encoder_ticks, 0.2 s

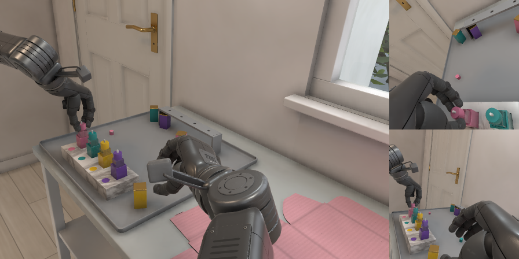R joints 57 78 -54 114 147 -38 -40, 431 -185 158, -9 71 -70, 66 57 50, 36, tips 15 21 124, 21 72 125, 4 72 125, -12 73 122, -28 75 109. L joints 96 48 -87 129 54 -104 107, 457 194 98, 0 -1 -100, -86 -51 0, 16, tips 15 -31 125, 24 -61 125, 6 -62 125, -10 -40 66, -22 -39 59. Torso joints 184. Base. Camera 149 -551 472, 62 65 -44, 74 -68 5
2697,2932,1436,3348,3725,1612,1588,36,15,21,124,21,72,125,4,72,125,-12,73,122,-28,75,109,3142,2590,1060,3513,2659,865,3263,16,15,-31,125,24,-61,125,6,-62,125,-10,-40,66,-22,-39,59,184,0,0,2048

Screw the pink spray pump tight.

2697,2934,1437,3350,3726,1613,1589,37,15,21,125,21,72,126,4,72,125,-12,73,122,-27,75,109,3171,2553,1027,3489,2690,816,3361,0,16,-42,122,23,-57,124,6,-58,123,-10,-40,65,-22,-39,58,184,0,0,2048
